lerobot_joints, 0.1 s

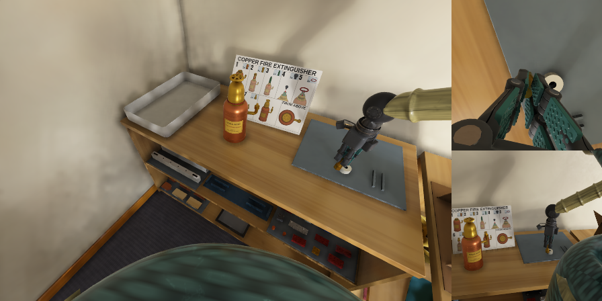R joints 136 47 26 115 -70 -55 7, 661 -331 105, 1 0 -100, 62 -79 0, 8. Torso joints 570. Camera 127 14 657, 66 13 -74, 20 -98 0
{"j1.pos": 135.9, "j2.pos": 46.8, "j3.pos": 25.9, "j4.pos": 115.0, "j5.pos": -70.4, "j6.pos": -55.0, "j7.pos": 6.6, "grip.pos": 7, "t1.pos": 569.7}

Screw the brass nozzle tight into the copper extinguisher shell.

{"j1.pos": 136.8, "j2.pos": 46.0, "j3.pos": 29.3, "j4.pos": 114.4, "j5.pos": -67.8, "j6.pos": -58.5, "j7.pos": -2.8, "grip.pos": 0, "t1.pos": 570.1}
